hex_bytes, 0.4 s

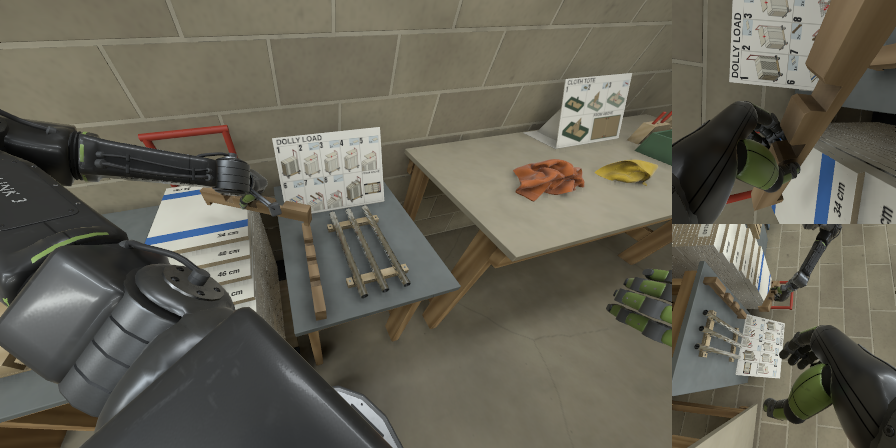R 356 248 98, 5 63 78, -96 -17 21, 57, tips 15 11 124, 21 83 125, 3 82 126, -12 82 122, -28 84 110. L -255 420 503, -52 83 20, -36 0 -93, 24, tips 16 -27 124, 21 -66 125, 4 -65 125, -12 -63 122, -27 -62 109. Base. Head 39 46. Camera 633, 0 72 70, 100 0 0

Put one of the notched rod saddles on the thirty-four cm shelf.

8028047FC800800800683800800800800800800800800800800800800800800800477747AAD6AF82F623E88800800800800800800800800800800800800800800800800800800800800
